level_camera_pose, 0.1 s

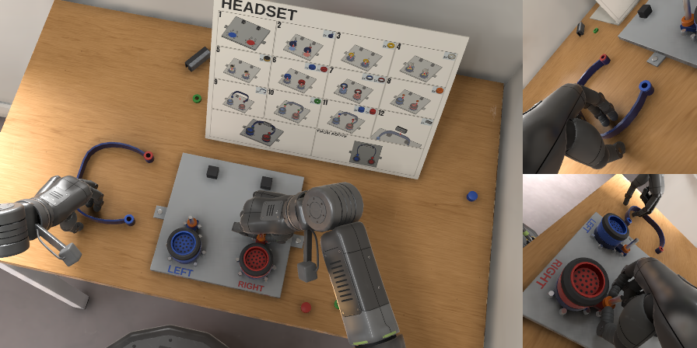R 12 1062 286, 0 100 0, -98 0 20, 5, tips 18 32 106, 18 60 108, 7 44 64, -10 42 57, -22 41 52. L -314 1067 326, 0 100 0, -48 0 -88, 30, tips 15 -24 125, 24 -70 125, 6 -69 126, -10 -40 66, -22 -39 59. Base. Camera 1083, 1 93 36, 100 -1 0
R503766321500600500402500520005t500500500i500500500m500500500r500500500l500500500 L421767332500600500452500412030t500500500i500500500m500500500r500500500l500500500 B500500500

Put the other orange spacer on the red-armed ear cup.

R503767321500600500402500520000t500502499i501495498 Li500501500
